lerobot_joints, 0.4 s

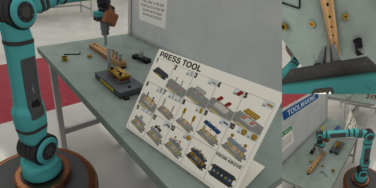R joints -6 -3 96 0 87 119, 627 59 1027, 1 0 -100, 92 -39 1, 17. Base. Camera -460 -871 1418, 74 47 -48, 54 -84 3
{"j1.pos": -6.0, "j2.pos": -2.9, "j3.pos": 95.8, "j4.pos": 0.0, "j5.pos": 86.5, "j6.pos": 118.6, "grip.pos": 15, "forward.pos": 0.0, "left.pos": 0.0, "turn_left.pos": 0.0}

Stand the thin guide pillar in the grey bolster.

{"j1.pos": 7.5, "j2.pos": -9.5, "j3.pos": 100.5, "j4.pos": -0.3, "j5.pos": 88.6, "j6.pos": 105.2, "grip.pos": 7, "forward.pos": -0.2, "left.pos": 0.0, "turn_left.pos": 0.0}
